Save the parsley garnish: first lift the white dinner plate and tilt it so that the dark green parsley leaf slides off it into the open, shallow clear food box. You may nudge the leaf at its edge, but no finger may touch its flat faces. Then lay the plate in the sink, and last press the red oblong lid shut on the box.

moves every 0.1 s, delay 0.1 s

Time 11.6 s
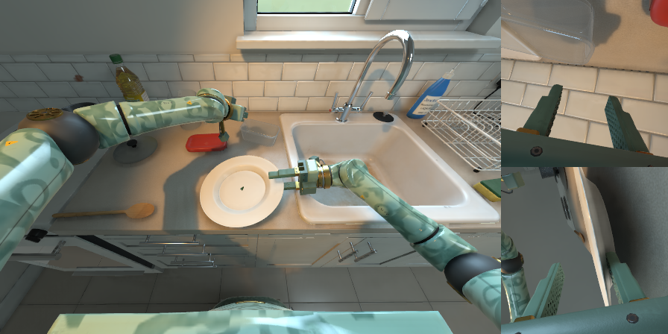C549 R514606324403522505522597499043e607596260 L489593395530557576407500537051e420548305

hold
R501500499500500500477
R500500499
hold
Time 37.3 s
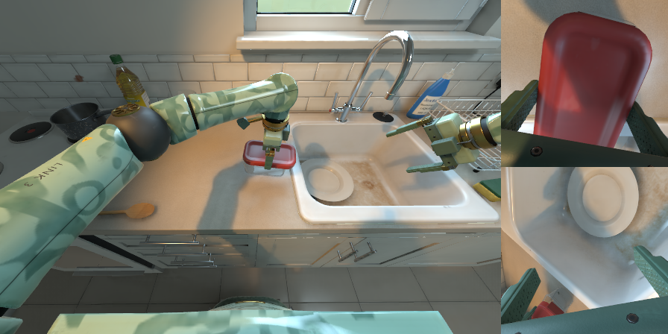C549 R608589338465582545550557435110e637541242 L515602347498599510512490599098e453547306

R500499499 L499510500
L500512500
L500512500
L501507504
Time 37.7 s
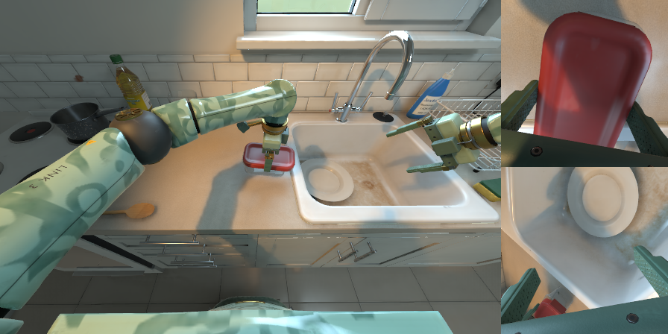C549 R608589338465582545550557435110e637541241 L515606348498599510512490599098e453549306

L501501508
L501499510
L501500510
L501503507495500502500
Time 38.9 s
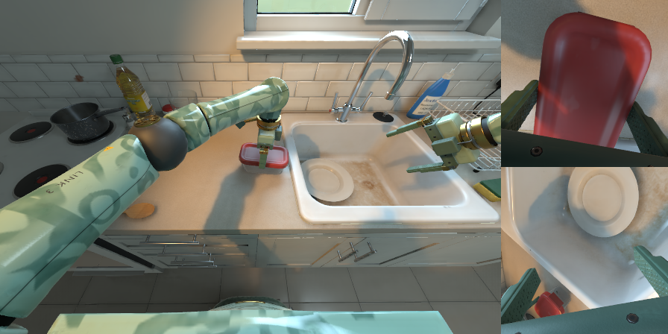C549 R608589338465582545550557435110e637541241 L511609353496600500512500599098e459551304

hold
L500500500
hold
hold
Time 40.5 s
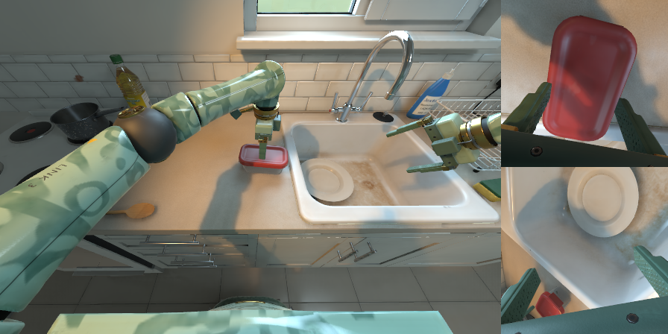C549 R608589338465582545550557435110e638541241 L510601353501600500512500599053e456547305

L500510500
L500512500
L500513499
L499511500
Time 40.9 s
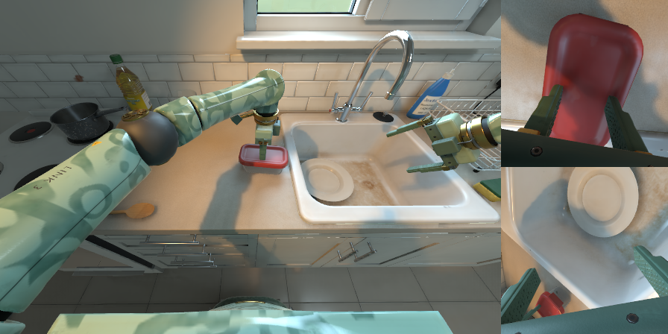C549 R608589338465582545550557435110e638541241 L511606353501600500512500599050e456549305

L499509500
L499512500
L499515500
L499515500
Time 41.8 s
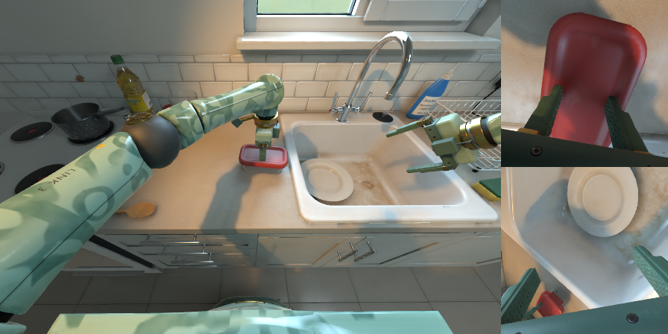C549 R607589339464582545549558435110e637541242 L510607354501600500512500599050e457550306

R447499511492506510500e495497527 L477463496500500500500
R447498508492506511500e493496528 L469461492500500500513
R448498508492506512500e492499527 L463468490500500500500
R448501509491506512500e490500529 L459474491500500500511
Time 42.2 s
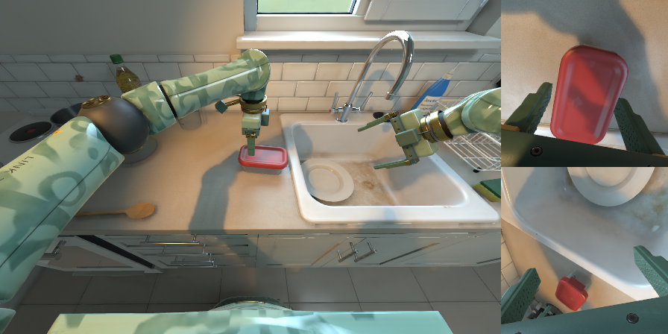C549 R584589343455580539534556424110e635541252 L499593351501600500512500599073e444544307

R449501509490505511500e488499530 L457479491
R449500508490506511500e486499531 L455482490499500500509
R450501507489506512500e484501531 L454485489
R452502507489506512500e484502528 L454486490499500501509
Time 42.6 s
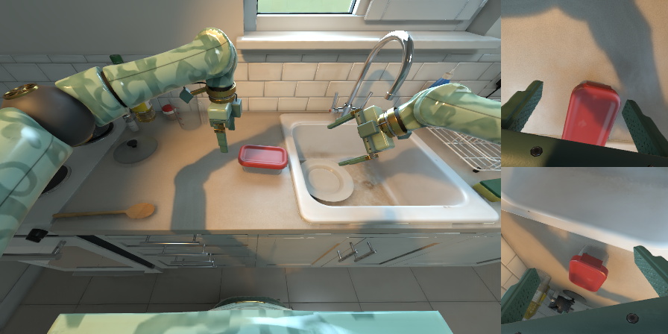C549 R562590347444577531517547414110e630541266 L481585347501600500512500599093e424539306

R454502507488506511500e482502528 L453488490
R457501506488505511500e482503525 L453491489500500500508
R459502505488505511500 L453491489
R461503504487505510500 L456492490
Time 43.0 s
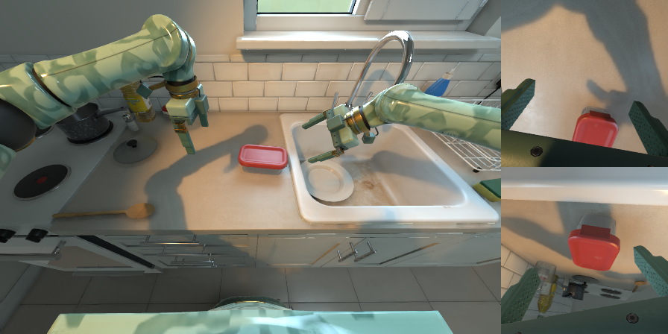C549 R539591350433571521500529404110e620542281 L458580342501600500512499599110e401536297

R463503504487505510500 L472495493
R466503504487505509500
R470504502486505509500
R474503501488504508500 L500499500
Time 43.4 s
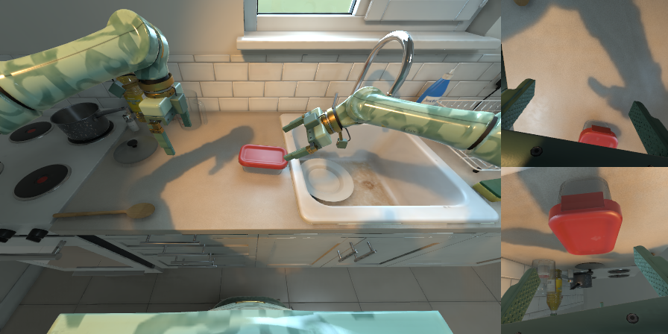C549 R525593352425565513491510401110e613545288 L451579340501600500512500599110e396536294

R484501501493502505500
R495500500e497499503
hold
hold
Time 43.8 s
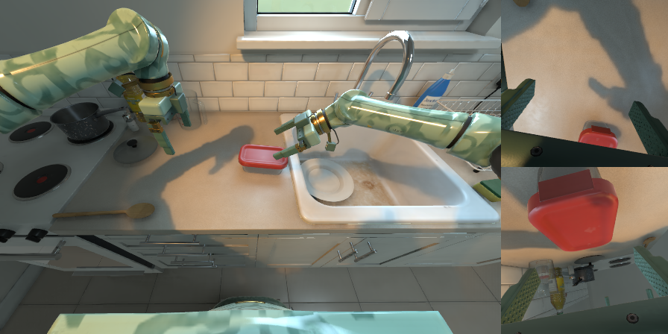C549 R519593352422561510488500401110e608547292 L450579340501600500512500599110e396536294

hold
hold
R493512500
R487524500
R488528500
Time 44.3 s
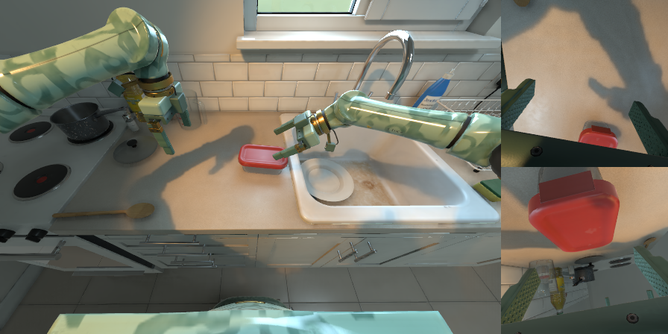C549 R517597352422561509488500401110e606550293 L450579341500600500512500599110e396536294

R492526500
R496521500500501500500
R498514499
R499508499
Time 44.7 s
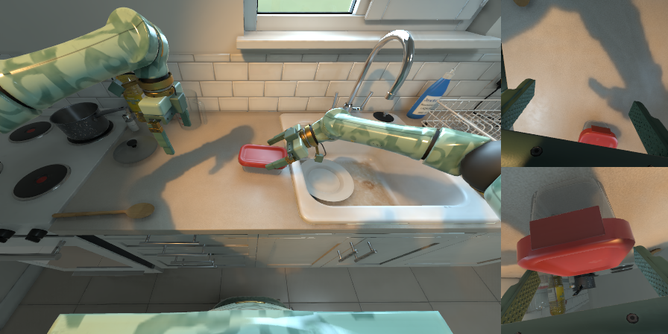C549 R514607352422561510488500401110e603555294 L450579340501600500512500599110e396536294

hold
hold
R500500500500500500485
hold
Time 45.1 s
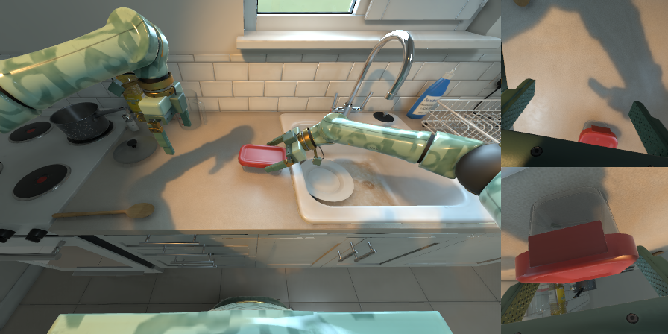C549 R514609352422561510487500401109e603556294 L450579340501600500512500599110e396536294

hold
hold
R500500499500500500497
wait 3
R500498499
R500493499e501492501
R500487500
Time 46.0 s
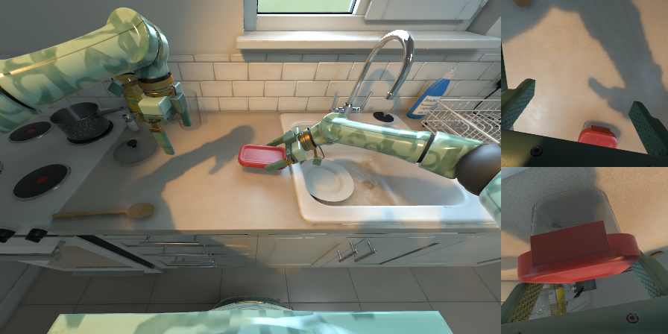C549 R514609352422562510487500401097e603555294 L450579340501600500512500599110e396536294

R500490500
R500496499
hold
hold
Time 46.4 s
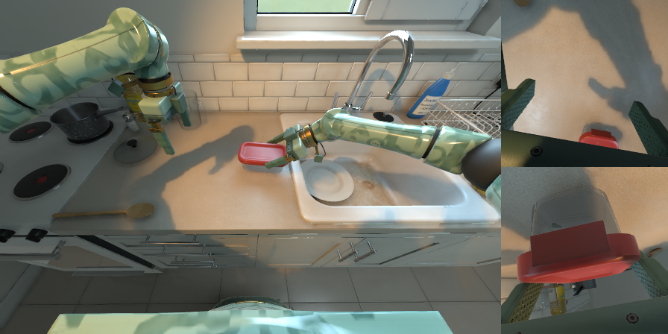C549 R514606352422562510487500401097e603553294 L450579340501600500512500599110e396536294

R499495509500505500500
R499492519500509500500
R499493529500510500500
R499496537500511500500
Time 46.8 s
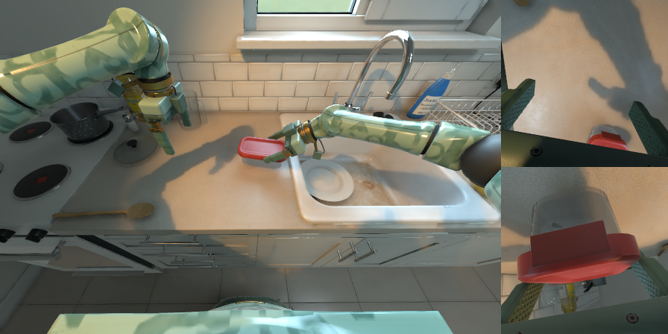C549 R514604360423562518477500403097e601552296 L450579341501600500512500599110e396536294

R498498543501511501500
R498500545501510500500e471503514
R498504544500510500500e467503514
R498506541501510500500e466509511
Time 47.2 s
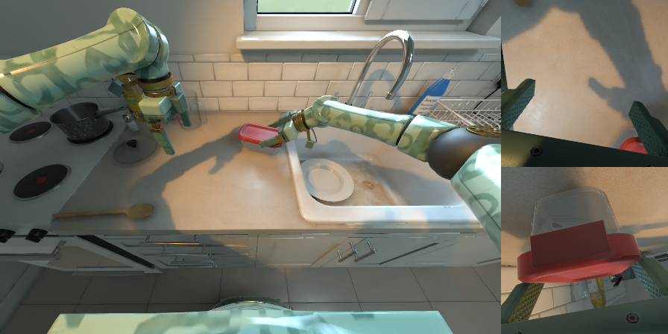C549 R513604377426561528464500407097e592553300 L450579340500600500512500599110e396536294

R499509532501508500500e469514507
R500509523500506500500
R500510512
R499508504500501500513
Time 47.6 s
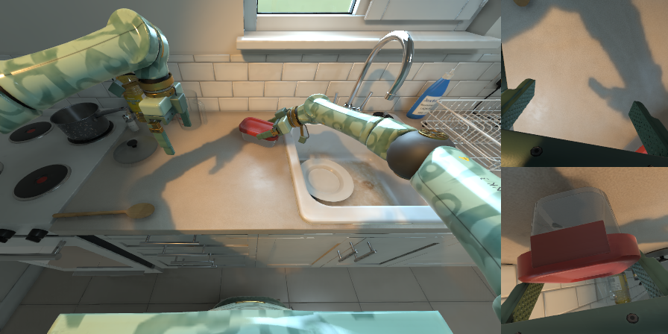C549 R512608390429561535455499411097e578558304 L450579341501600500512500599110e396536294

R500504501
R501501500
hold
R500499499
R502493499
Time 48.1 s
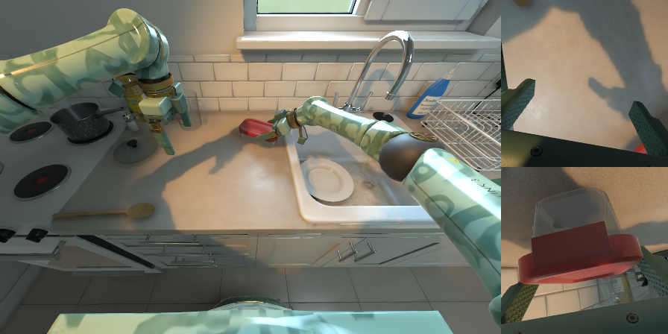C549 R512610391430561536454499411110e575559305 L450579341501600500512500599110e396536294

R505485497
R510473490
R515462482
R520461475
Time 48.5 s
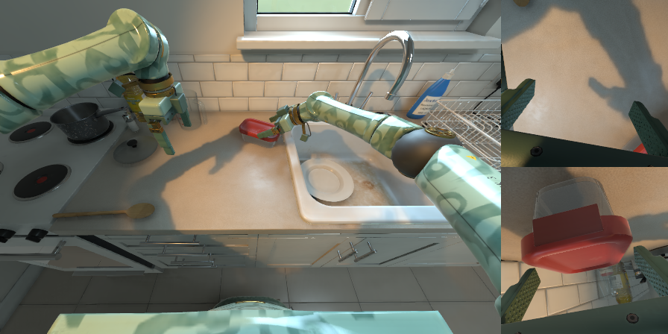C549 R514603389430561536454500411110e582555304 L450579341501600500512500599110e396536294

R521465470500500500500e545472482
R522469466e543473479
R523473463500499500500e541477475
R523477461
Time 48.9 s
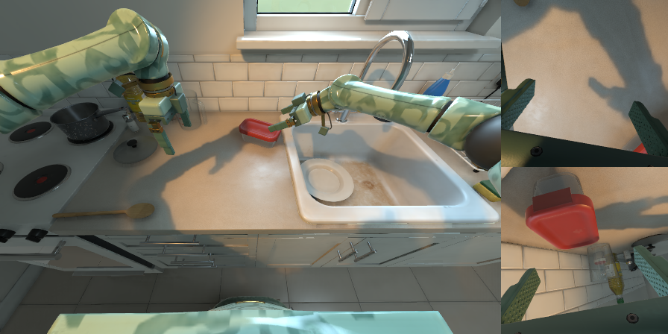C549 R525586374430561537454500411110e606541293 L450579340501600500512500599110e396536294

R522481462
R513489475
R504496491
hold
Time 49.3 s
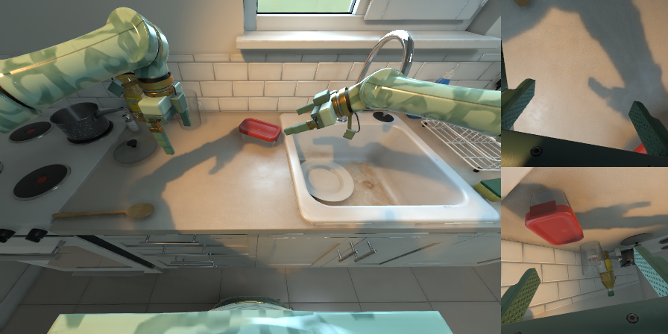C549 R532579362430561537454500411110e615537286 L450578341501600500512500599110e396536294

hold
hold
hold
hold
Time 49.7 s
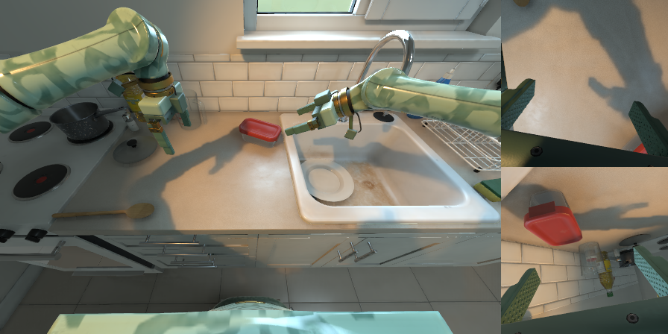C549 R532579362430561536454500411110e615537285 L450579340501600500512500599110e396535294

hold
hold
hold
hold
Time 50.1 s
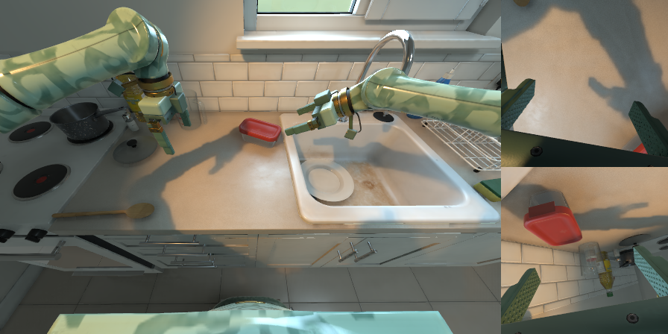C549 R532579362430561536454500411110e615537285 L450579340501600500512500599110e396535294

hold
hold
hold
hold
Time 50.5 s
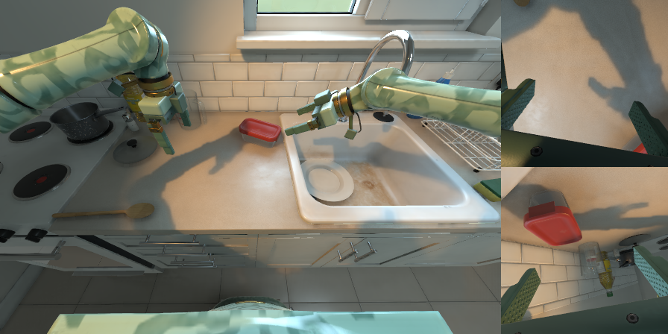C549 R532579362430561536454500411110e615537285 L450579340501600500512500599110e396535294

done
